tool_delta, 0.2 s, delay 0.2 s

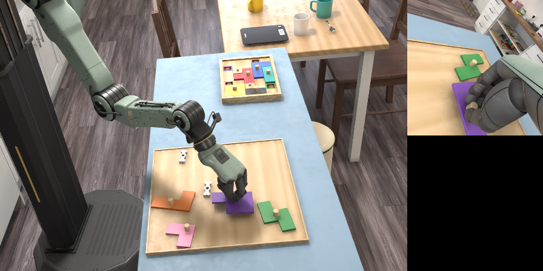R -6 995 1002, 0 100 0, 73 0 -69, 7, tips 20 42 148, 31 68 150, 8 70 149, -13 48 75. Base. Camera 1848, -5 61 79, 100 9 0

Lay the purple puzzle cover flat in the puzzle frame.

R543462450499500487493t500505499i500495499m500498499r500501496
